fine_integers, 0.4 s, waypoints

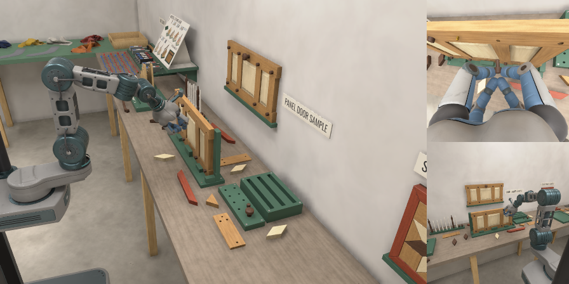R 641 111 221, 54 31 -78, -39 -74 -55, 8, tips 0 -18 156, 20 0 156, 0 9 152, -10 0 152. Base. Camera 390 -1197 888, 26 84 -49, 96 -28 2
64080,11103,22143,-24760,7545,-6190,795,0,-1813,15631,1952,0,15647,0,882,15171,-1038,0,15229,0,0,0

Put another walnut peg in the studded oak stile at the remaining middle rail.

66995,12705,22557,-23608,9769,-5556,0,0,-633,15040,0,100,14546,0,132,14723,-182,0,14719,-2,0,0
